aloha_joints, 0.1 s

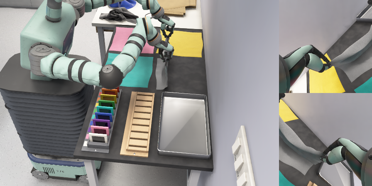R joints 102 45 -62 98 94 -109 107, 603 -48 155, 0 0 -100, 100 0 0, 0, tips 13 34 104, 14 45 104, 5 38 53. L joints 92 60 -54 105 95 -106 97, 604 150 156, 0 0 -100, -100 0 0, 0, tips 12 -32 104, 14 -44 104, 5 -38 52. Torso joints 138. Base. Camera 597 -1111 973, -8 71 -70, 99 10 0
[1.614, 1.039, -0.944, 1.835, 1.653, -1.851, 1.691, 0.00, 0.012, -0.032, 0.104, 0.014, -0.044, 0.104, 0.005, -0.038, 0.052, 1.777, 0.787, -1.085, 1.706, 1.649, -1.898, 1.867, 0.00, 0.013, 0.034, 0.104, 0.014, 0.045, 0.104, 0.005, 0.038, 0.053, 0.138, 0.000, 0.000, 0.000]

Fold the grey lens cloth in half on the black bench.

[1.583, 1.006, -0.943, 1.778, 1.580, -1.803, 1.636, 0.01, 0.014, -0.039, 0.101, 0.015, -0.038, 0.102, 0.005, -0.037, 0.053, 1.733, 0.756, -1.067, 1.649, 1.567, -1.859, 1.806, 0.00, 0.014, 0.042, 0.100, 0.015, 0.038, 0.101, 0.005, 0.038, 0.053, 0.138, 0.000, 0.000, 0.000]
